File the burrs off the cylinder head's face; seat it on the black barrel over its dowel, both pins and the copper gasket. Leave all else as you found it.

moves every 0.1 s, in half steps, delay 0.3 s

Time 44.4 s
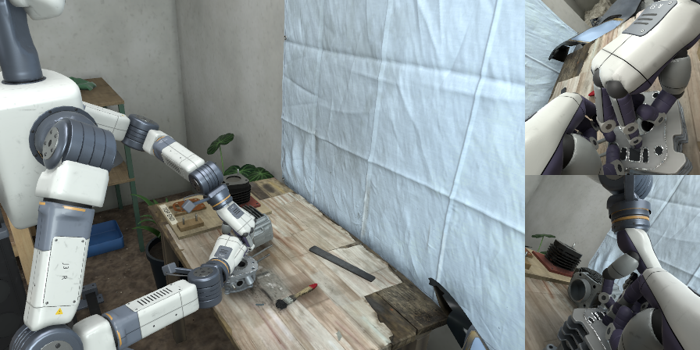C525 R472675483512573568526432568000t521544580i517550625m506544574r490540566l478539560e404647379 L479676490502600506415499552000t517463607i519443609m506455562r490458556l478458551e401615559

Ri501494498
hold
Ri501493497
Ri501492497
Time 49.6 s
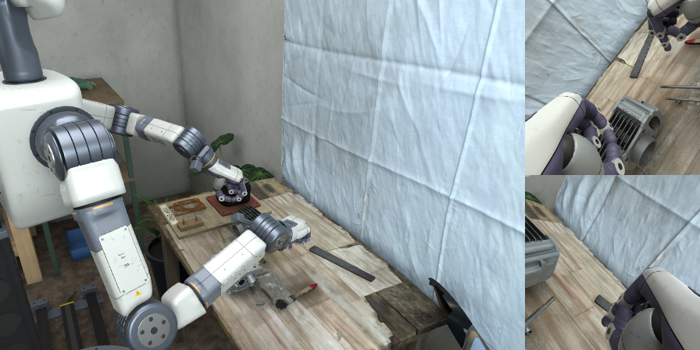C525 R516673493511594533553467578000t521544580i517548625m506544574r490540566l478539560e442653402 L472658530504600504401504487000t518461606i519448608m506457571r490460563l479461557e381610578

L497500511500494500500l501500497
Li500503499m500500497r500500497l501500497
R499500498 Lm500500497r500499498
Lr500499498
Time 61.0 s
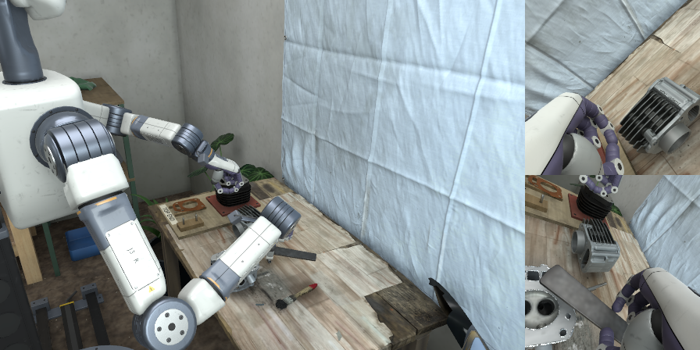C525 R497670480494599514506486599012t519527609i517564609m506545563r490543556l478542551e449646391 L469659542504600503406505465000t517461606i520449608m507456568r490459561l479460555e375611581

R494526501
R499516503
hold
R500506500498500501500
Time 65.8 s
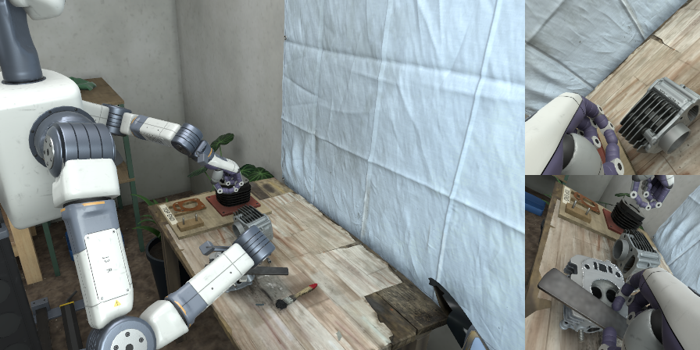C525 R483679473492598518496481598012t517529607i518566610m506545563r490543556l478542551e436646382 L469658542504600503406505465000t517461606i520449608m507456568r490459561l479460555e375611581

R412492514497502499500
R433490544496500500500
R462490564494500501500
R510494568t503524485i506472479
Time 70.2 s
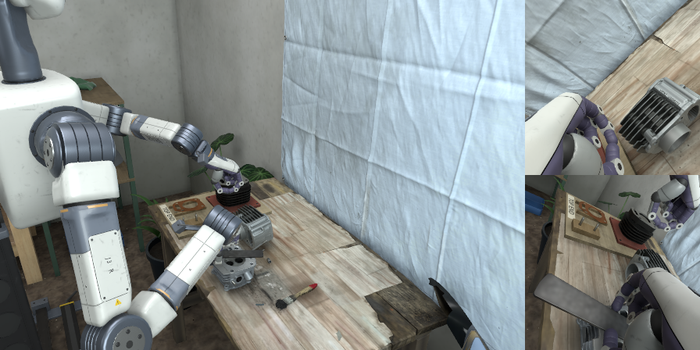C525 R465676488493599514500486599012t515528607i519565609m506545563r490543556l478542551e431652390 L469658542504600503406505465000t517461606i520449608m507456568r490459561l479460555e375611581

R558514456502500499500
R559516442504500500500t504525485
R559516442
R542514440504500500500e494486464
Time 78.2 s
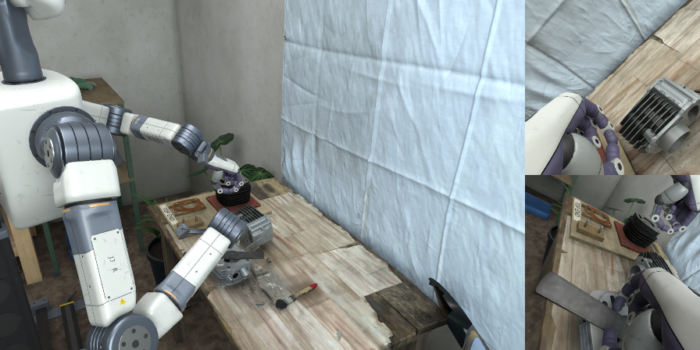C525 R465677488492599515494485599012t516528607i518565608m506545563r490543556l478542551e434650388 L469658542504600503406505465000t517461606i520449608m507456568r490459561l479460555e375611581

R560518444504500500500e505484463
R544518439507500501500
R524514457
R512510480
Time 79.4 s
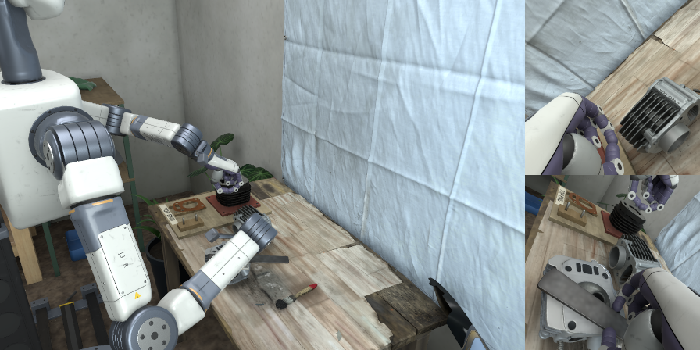C525 R483679485492598517494483598012t517528607i518566608m506545563r490543556l478542551e443648390 L469658542504600503406505465000t517461606i520449608m507456568r490459561l479460555e375611581

R448498551496500500500
R460500540
R464502527
R453506506e469510497
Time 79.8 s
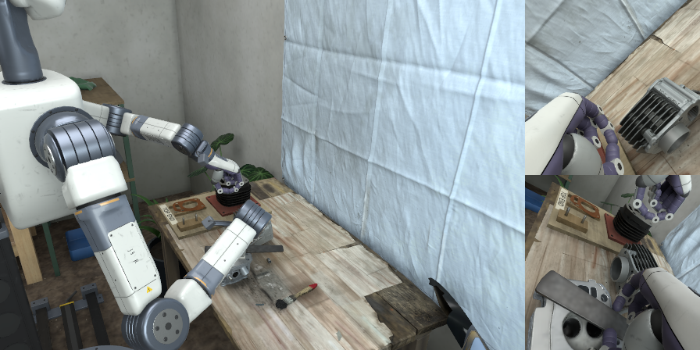C525 R477677495492599513492486599013t516528607i518565608m506545563r490543556l478542551e445650397 L469658542504600503406505465000t517461606i520449608m507456568r490459561l479460555e375611581

R446506489e461508483
R479508495
R516510509
R507510505
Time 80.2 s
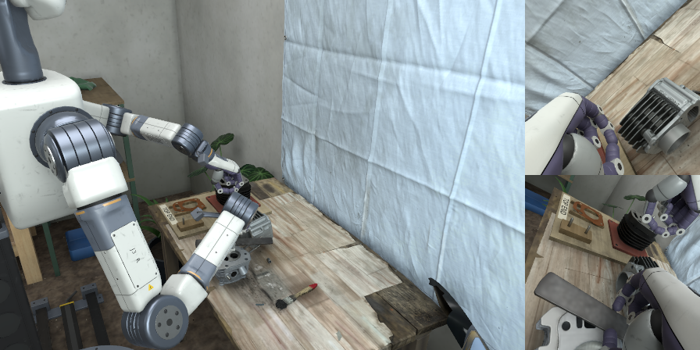C525 R472676500493599512492487599012t515528607i518565608m506545563r490543556l478542551e443652401 L469659542504600503406505465000t517461606i520449608m507456568r490459561l479460555e375611581

R479508491
R491510496
R518510508
R506510503
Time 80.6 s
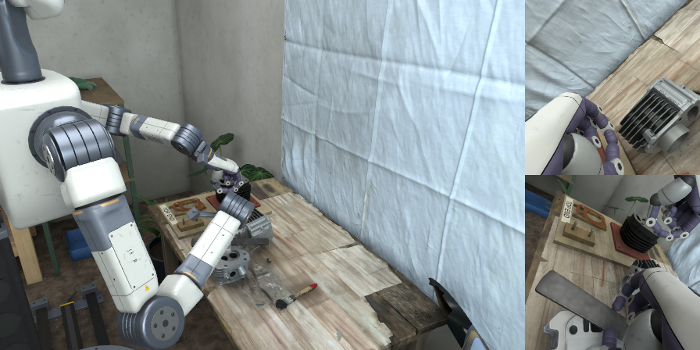C525 R469676501493599512492487599012t516528607i518566608m506545563r490543556l478542551e442653401 L469658542504600503406505465000t517461606i520449608m507456568r490459561l479460555e375611581

R481508490
R491510496
R523510508e510502518
R541512507
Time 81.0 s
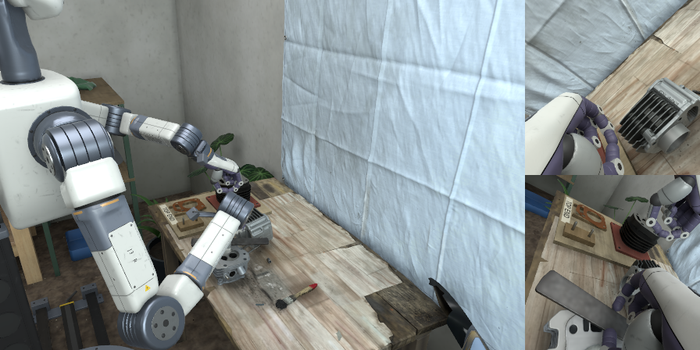C525 R469676501493599513492487599012t516528607i518566608m506545563r490543556l478542551e442652401 L469658542504600503406505465000t517461606i520449608m507456568r490459561l479460555e375611581

R542516493
R539518472501500502500
R543520453503500501500
R553522448503500501500
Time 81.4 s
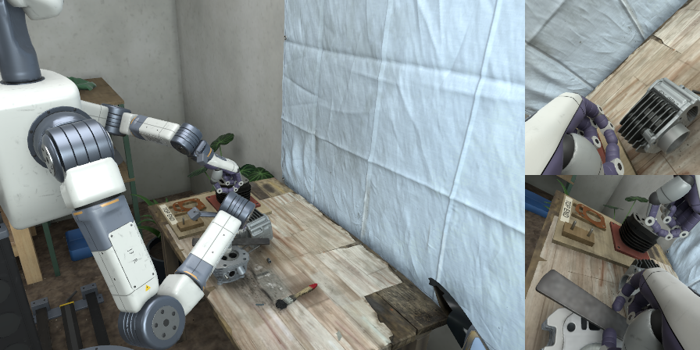C525 R470676501492599513492487599013t517528607i518566608m506545563r490543556l478542551e443653402 L468658542504600503406505465000t517461606i520449608m507456568r490459561l479460555e375611581

R561522448503500501500
R545520445503500501500
R521518443504500500500
R498516460503500501500
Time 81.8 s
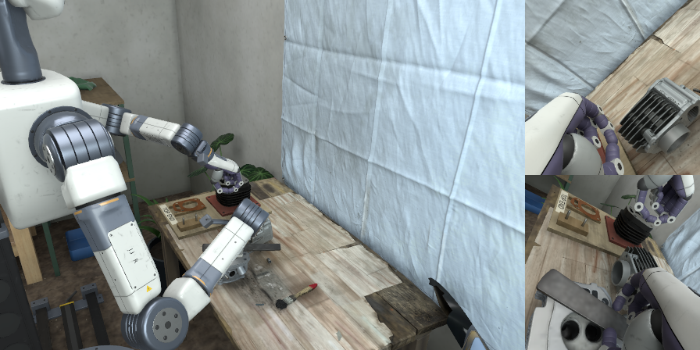C525 R478678494492599514492485599012t517528607i518566608m506545563r490543556l478542551e445650397 L469658542504600503406505465000t517461606i520449608m507456568r490459561l479460555e375611581

R489512483
R490512499e485506502
hold
hold
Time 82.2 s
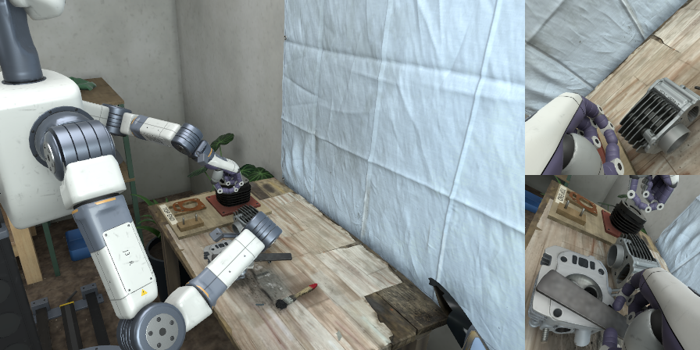C525 R484679485492598517492482598012t516528606i518566608m506545563r490543556l478542551e445647389 L469658542504600503406505465000t517461606i520449608m507456568r490459561l479460555e375611581

hold
hold
Rt505524487
R498498496
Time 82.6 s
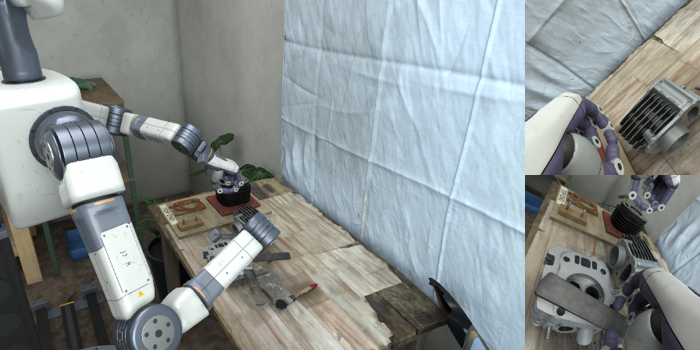C525 R483679485492598517492482598012t515528606i518566608m506545563r490543556l478542551e443648390 L469658542504600503406505465000t517461606i520449608m507456568r490459561l479460555e375611581

R502476495498502501500
R506460494498512501500
R514454497497526499500
R518464499495534498500t502527484
R521468500495538498500
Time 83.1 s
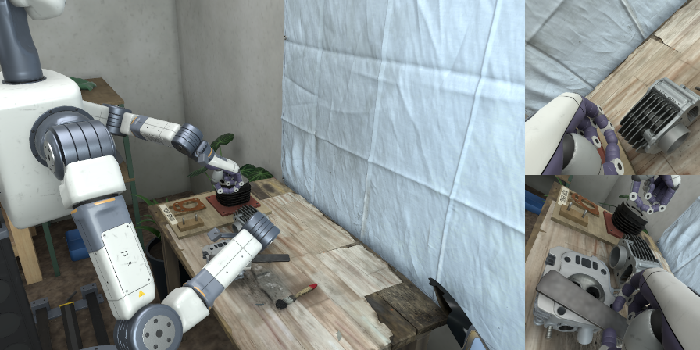C525 R483678485491598516492483598013t517527608i518565608m506545563r490543556l478542551e444647389 L469659542504600503406505465000t517461606i520449608m507456568r490459561l479460555e375611581

R519472501493538499500t501528481i505476483
R519472501493538499500
R519472501492538498500i505478487
R519472501492538498500
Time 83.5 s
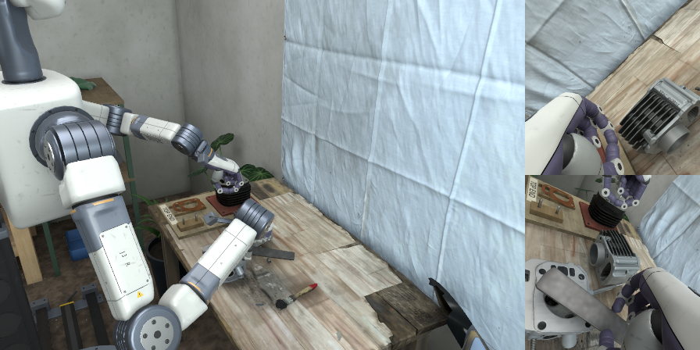C525 R486670484495599515513486598013t518526610i518562607m506545563r490543556l478542551e443648389 L469658542504600503406505465000t517461606i520449608m507456568r490459561l479460555e375611581

R517476502495532498500t501530478i503480490e494516531
R514482501497524499500i503483495
R509488500497516499500t501531475i500492505
Rt501527477i497506518
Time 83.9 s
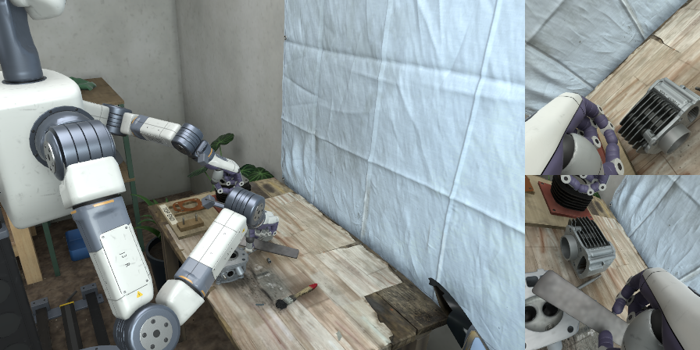C525 R490665484499600510538491592012t518524612i519558602m506545563r490543556l478542551e442650393 L469658542504600503406505465000t517461606i520449608m507456568r490459561l479460555e375611581

Rt503523481i498501514
R498500501500500500500t504523479
Rt505524477
R503500501t505524474
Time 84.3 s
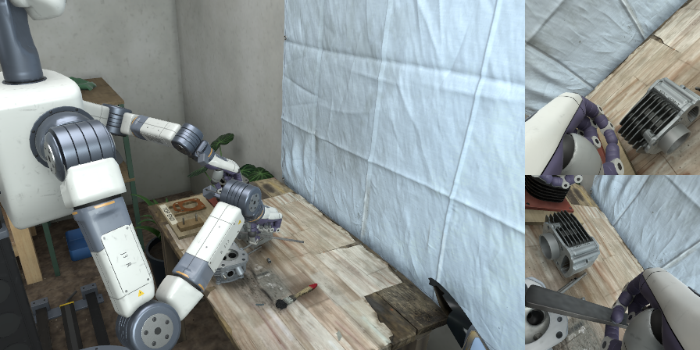C525 R493663484501600508550492586000t517537607i522544593m506545563r490543556l478542551e441651397 L469659542504600503406505465000t517461606i520449608m507456568r490459561l479460555e375611581

R519506505498506501500
R542514514498512501500t506529475i502489500
R566526521498520501500
R585532526498524501500t502506497i498509512m500499503r500499502l501499502
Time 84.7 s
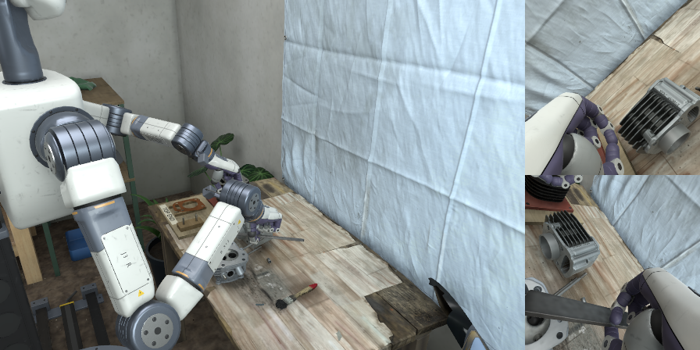C525 R492663484501600508550493586000t516537609i522543596m506545563r490543556l478542551e441652397 L469659542504600503406505465000t517461606i520449608m507456568r490459561l479460555e375611581

R594536530496528502500t502507496i497510512m500499506r500498505l501498505
R597536531496528500500m500499508r500498507l501498506
R598536533496530500500t508535470i503485493m500500502r500499502l500500502
R597540531496530500500t506530477i504483489m500500499r500500499
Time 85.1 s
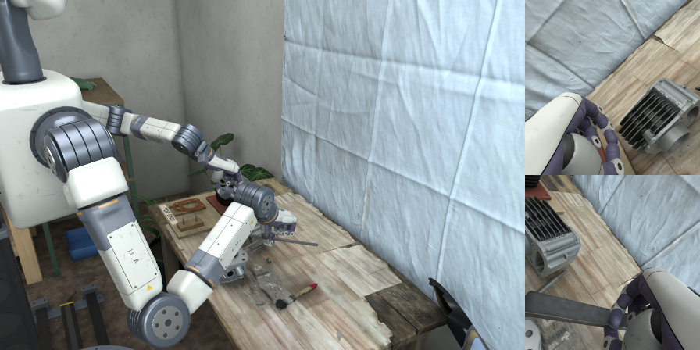C525 R504668488500600507560494580000t516535611i522541596m506545563r490543556l478541551e446652404 L469659542504600503406505465000t517461606i520449608m507456568r490459561l479460555e375611581

R597540531496530500500t503520487i503486490m500500497l500501498
R599540530496530500500t502506497i501496497m500500499
R597538531498528501500t502507496i501495496m500500501r500500501l501500500
R574530523498522501500t503512492i502490493l501500501
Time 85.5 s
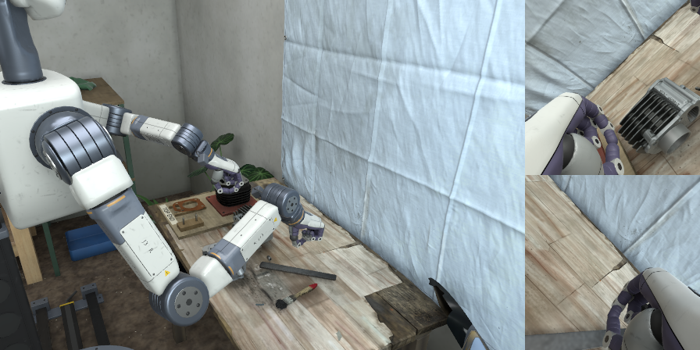C525 R524675494500600504575497567000t517543607i519550608m506544568r490541560l478540555e453651418 L469658542504600503406505465000t517461606i520449608m507456568r490459561l479460555e375611581

R538516511t505521484i504482486m501500500r500501500l501500500
R509506504499504498500t504520485m500500497r500501497l500501498
Rt503515489i503487490
Rt502510493i502491494m500500497l500501498
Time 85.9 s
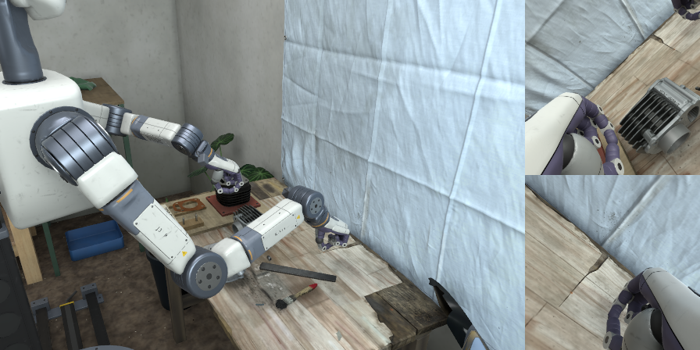C525 R542682500499600502586500552000t516542607i519551608m506544568r490541560l479540554e461646432 L469659542504600503406505465000t517461606i520449608m507456568r490459561l479460555e375611581

R500500500t502507494i502494495m500500497r500501497l500501498
Rt502504496i502497497
Rt501500498i500501499m500500497l500501498
R500496500m500501499r500501499l500500499
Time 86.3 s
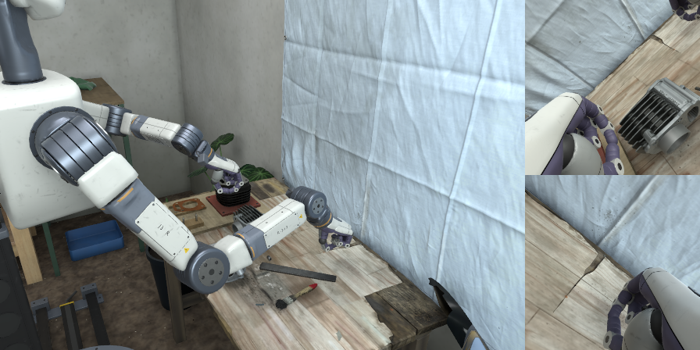C525 R544683501500600501586500550000t516543606i519551608m507544565r490542558l478541552e462645433 L469658542504600503406505465000t517461606i520449608m507456568r490459561l479460555e375611581

R499480498t500494501i498506502m500500502r500500502l501499501
R496466497500496500500t499485501i498515502m500499508r500499504l502497504
R481470495500484500500t499480500i497522501r500498507l501497509
R466486492500472500500t499482501i497518500m500500506r500498505
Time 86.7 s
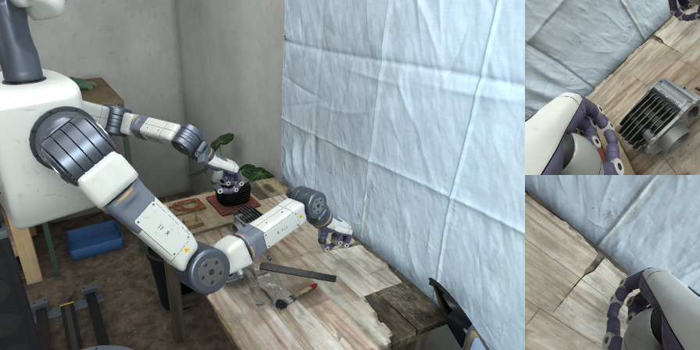C525 R543683501500600501586500550000t517541605i521552607m507544562r490543555l478543550e462645433 L469659542504600503406505465000t517461606i520449608m507456568r490459561l479460555e375611581

R454504487502464499500t500489501m500500506
R450510484502462499500t500496500i499503500r500500502
R447512483502460499500i499500500r500500502
R448512485502460499500t500501499r500500502
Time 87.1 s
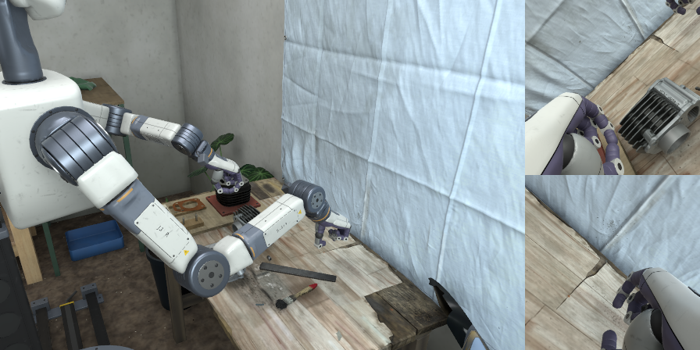C525 R541678500500600501583499556016t516525606i518570608m507543569r490541561l479539556e462646429 L469659542504600503406505465000t517461606i520449608m507456568r490459561l479460555e375611581

R448512485502460499500i500499500r500500502
R448512485502460499500
R448510485502460499500r500500502
R451512486500462500500t501501500i500499499r500499501
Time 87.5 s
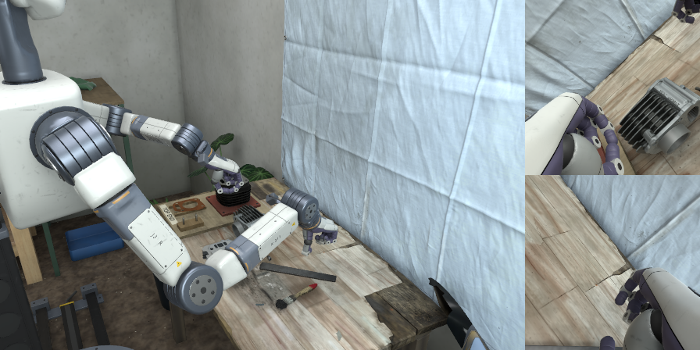C525 R531679497501600502565498576025t516519606i517575608m507543574r490541564l479539559e459648419 L469659542504600503406505465000t517461606i520449608m507456568r490459561l479460555e375611581

R460510490500470500500
R472506490500478500500
R484504495502488499500
hold
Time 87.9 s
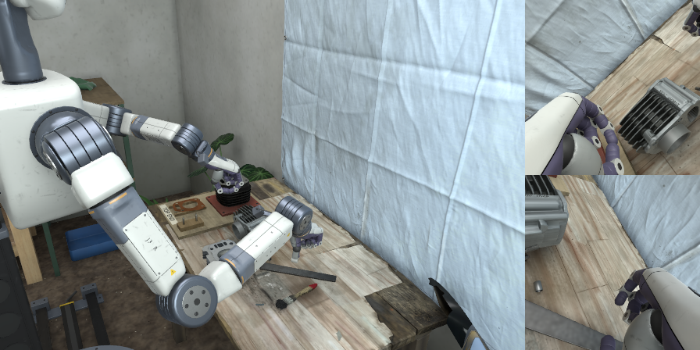C525 R519682494501600503538496592024t516520606i517574608m507543574r490541566l479539559e457648410 L469659542504600503406505465000t517461606i520449608m507456568r490459561l479460555e375611581

hold
hold
R502520499
R504540498498500501500
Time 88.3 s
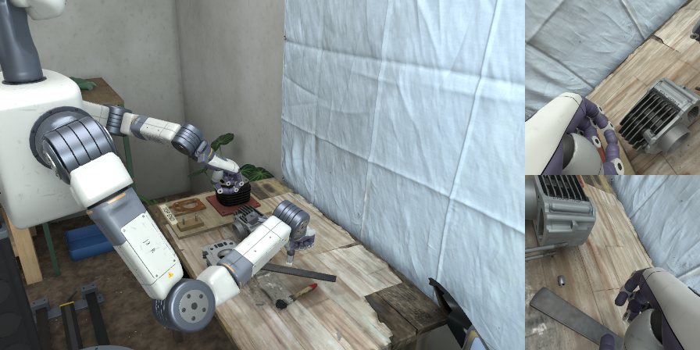C525 R515683492502600504529496596023t517520606i517574607m507543574r490540566l479539559e456647407 L469659542504600503406505465000t517461606i520449608m507456568r490459561l479460555e375611581

R502552499
R502548499
R500538500
R500530500
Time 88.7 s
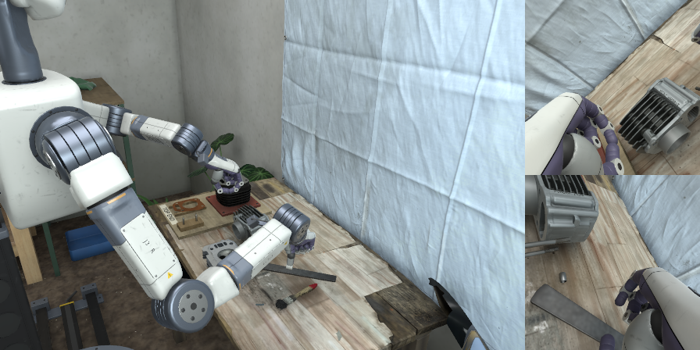C525 R516686492501600504529496596023t517520606i517574607m507543574r490540566l479539559e456648407 L469659542504600503406505465000t517461606i520449608m507456568r490459561l479460555e375611581

R500522500
R500516500
R500510500
hold
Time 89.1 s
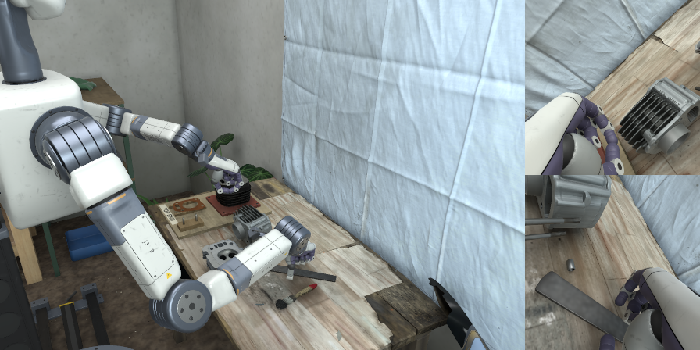C525 R516694492501600503529496596023t517520606i517574607m507543574r490540566l479539559e455649408 L469659542504600503406505465000t517461606i520449608m507456568r490459561l479460555e375611581

hold
R500498500t500503501i500496501
R500496500
Rt500503500i500495500
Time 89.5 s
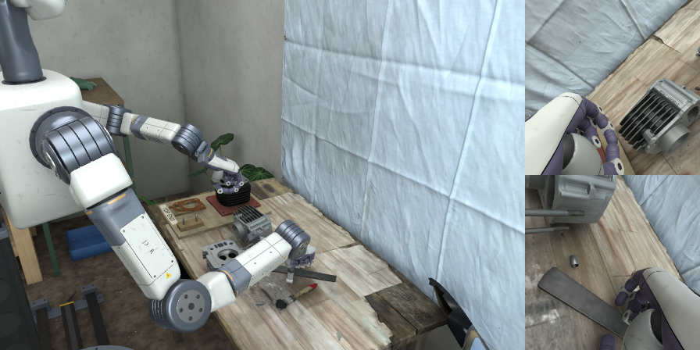C525 R516697492501600503529496596023t517520606i517574607m507543574r490540566l479539559e454649409 L469658542504600503406505465000t517461606i520449608m507456568r490459561l479460555e375611581

Rt500504500i500495500
Ri501495500
Ri501495500
Rt501502500i500500499
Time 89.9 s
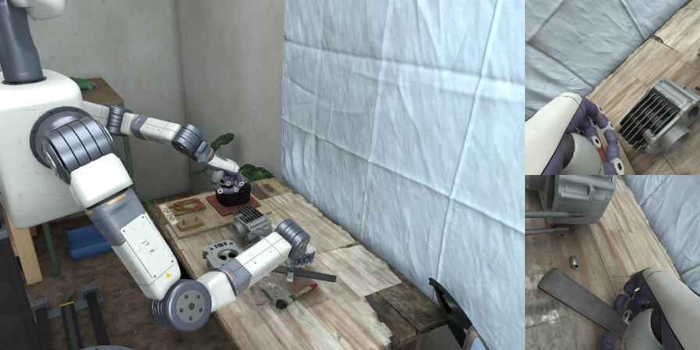C525 R516696492501600503529497596018t517523607i517569608m507543574r490540566l479539559e454649409 L469659542504600503406505465000t517461606i520449608m507456568r490459561l479460555e375611581

Rt501503500i500501500
Rt500499500i500499500
Rt500502499i501495499m500500499r500500499l500500499
Ri501494498m500500498r500501498
Rt500503498l500500498
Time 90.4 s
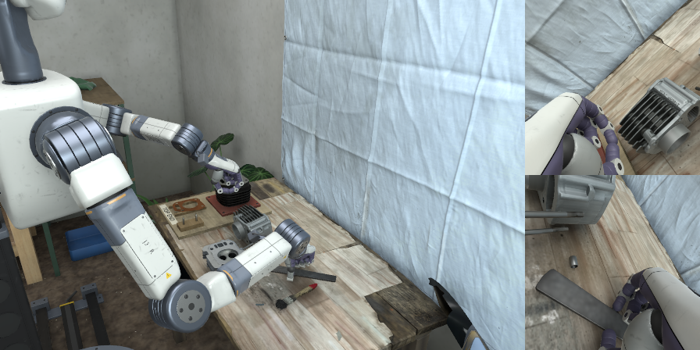C525 R516696492501600503529497596012t517527607i517566608m507543574r490540566l479539559e454649409 L469659542504600503406505465000t517461606i520449608m507456568r490459561l479460555e375611581

Rt500505498i500494498m500500498
Ri501493498m500500498r500500498
Rt500505498i501493497l501501499
Rt500506497i501492496
hold
Rt501507497i502491496m500500499r500500499l500500499
